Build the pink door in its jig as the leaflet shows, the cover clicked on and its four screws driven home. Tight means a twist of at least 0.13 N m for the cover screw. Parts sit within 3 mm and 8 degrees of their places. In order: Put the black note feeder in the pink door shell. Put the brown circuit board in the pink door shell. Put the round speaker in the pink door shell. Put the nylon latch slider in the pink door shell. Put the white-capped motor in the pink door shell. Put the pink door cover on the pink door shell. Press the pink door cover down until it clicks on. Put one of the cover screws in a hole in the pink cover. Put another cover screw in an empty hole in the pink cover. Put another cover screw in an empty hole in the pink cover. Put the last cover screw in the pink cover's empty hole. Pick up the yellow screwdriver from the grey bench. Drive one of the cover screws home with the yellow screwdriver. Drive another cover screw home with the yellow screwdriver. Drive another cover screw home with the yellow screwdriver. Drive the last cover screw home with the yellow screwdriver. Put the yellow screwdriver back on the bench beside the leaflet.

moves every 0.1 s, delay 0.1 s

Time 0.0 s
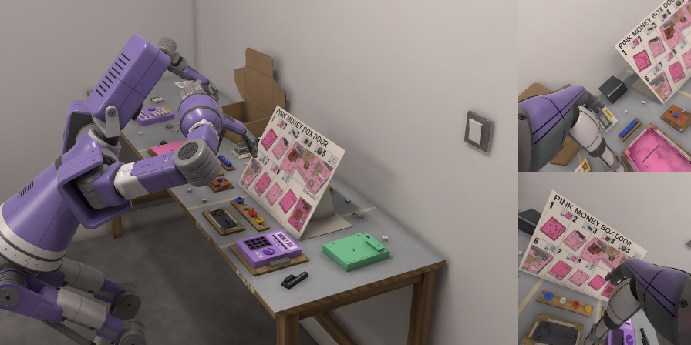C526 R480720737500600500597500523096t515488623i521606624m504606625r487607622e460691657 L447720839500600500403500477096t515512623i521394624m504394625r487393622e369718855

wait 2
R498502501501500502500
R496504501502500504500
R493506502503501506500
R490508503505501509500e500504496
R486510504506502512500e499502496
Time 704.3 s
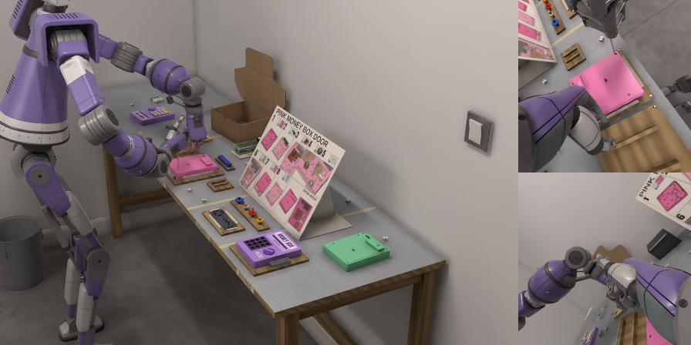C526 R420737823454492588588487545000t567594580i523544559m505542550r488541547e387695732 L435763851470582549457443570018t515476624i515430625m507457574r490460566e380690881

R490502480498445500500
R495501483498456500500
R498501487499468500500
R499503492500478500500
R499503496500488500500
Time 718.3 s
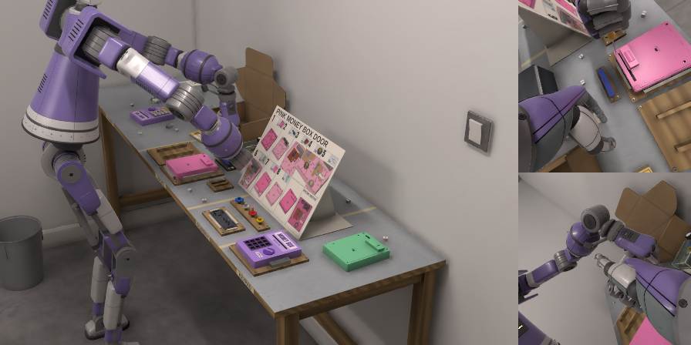C526 R444739828405494529530490595000t567594580i523544559m505542550r488541547e443692768 L463759870468582547454443568018t515476624i515430625m507457574r490460566e405688894

R499504500
R499503499
R498503499
hold
hold
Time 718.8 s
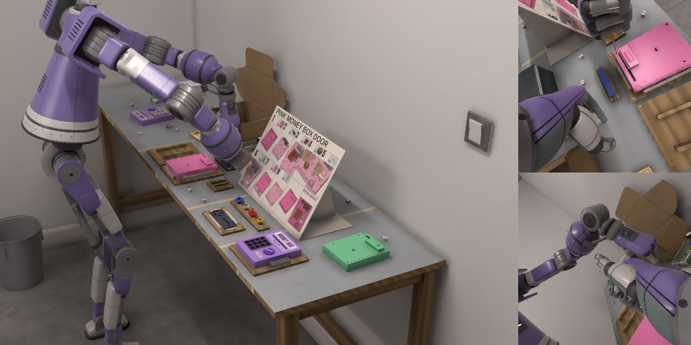C526 R444740828405495529530489595000t567594580i523544559m505542550r488541547e442692769 L463759870468582547454443568018t515476624i515430625m507457574r490460566e405688894

R500502499
R500502500500501501500
R500502501500506501500
R501502504500512502500
R502502506500518502500
R502502508500522501500e491495475
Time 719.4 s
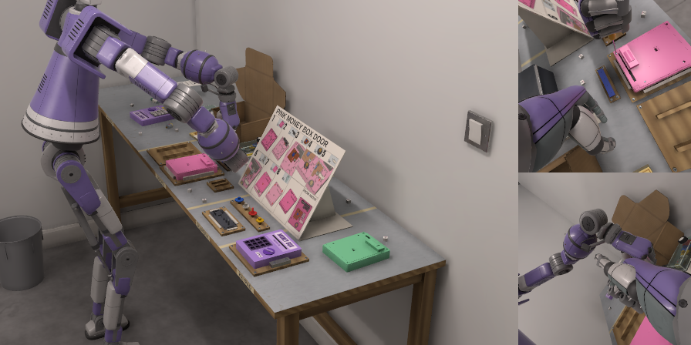C526 R445740830410495543544489589000t567594580i523544559m505542550r488541547e441691763 L463759870468582547454443568018t515476624i515430625m507457574r490460566e405688894

R503502509500524501500e489495474
R504502509500524502500e488498477
R504502507500521502500
R503502504500516502500
R502502502500510502500
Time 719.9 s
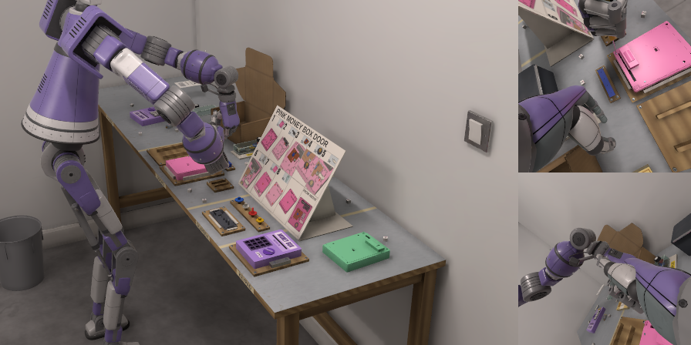C526 R447740835430495571571489569000t567594580i523544559m505542550r488541547e436689753 L463759870468582547454443568018t515476624i515430625m507457574r490460566e405688894

hold
hold
hold
R502503502501507501500
R504503504501514501500
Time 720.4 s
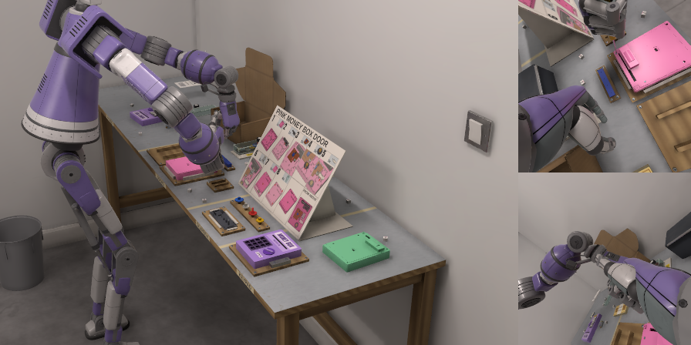C526 R448740837437494577577489563000t567594580i523544559m505542550r488541547e434689750 L463759870468582547454443568018t515476624i515430625m507457574r490460566e405688894

R505503505501520501500
R507502506501524501500
R508502506501526501500
R509502505501526501500
R510502504501526502500
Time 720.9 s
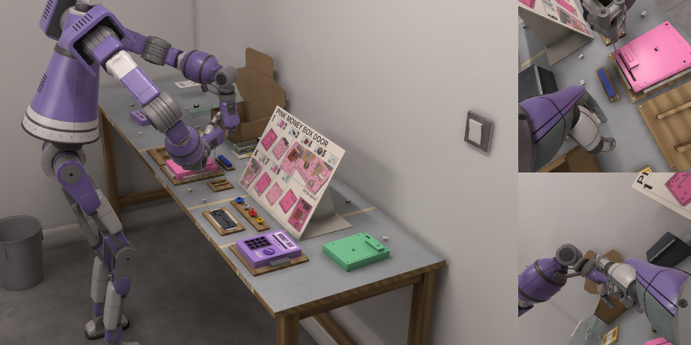C526 R453740840473494596596488527000t567594580i523544559m505542550r488541547e427693745 L463759870468582547454443568018t515476624i515430625m507457574r490460566e405688894

R510502503501526502500e488514500
R510502503501526501500
R510503502501525501500
R509503501501522501500
R507503500501518501500
